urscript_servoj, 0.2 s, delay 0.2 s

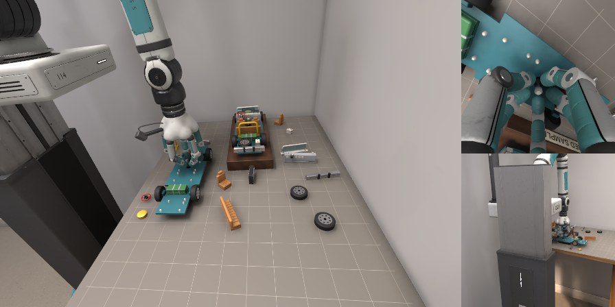R joints 6 43 133 1 5 -74, 400 -36 55, 0 0 -100, 40 92 0, 22, tips 0 -19 147, 18 -6 147, 11 15 147, -11 15 147, -18 -6 147. Torso joints 806. Base. Camera 571 -560 406, -6 84 -55, 99 0 -11
servoj([0.1100, 0.7430, 2.3138, 0.0216, 0.0844, -1.2916])
rq_move(219)
set_thumb([0.000, -0.019, 0.147])
set_index([0.018, -0.006, 0.147])
set_middle([0.011, 0.015, 0.147])
set_ring([-0.011, 0.015, 0.147])
set_little([-0.018, -0.006, 0.147])
set_torso([0.806])
set_base([0.000, 0.000, 0.0000])

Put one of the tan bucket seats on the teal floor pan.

servoj([0.1005, 0.6724, 2.3356, 0.0076, 0.1335, -1.2767])
rq_move(213)
set_thumb([0.000, -0.022, 0.147])
set_index([0.021, -0.007, 0.147])
set_middle([0.013, 0.017, 0.147])
set_ring([-0.013, 0.017, 0.147])
set_little([-0.021, -0.006, 0.147])
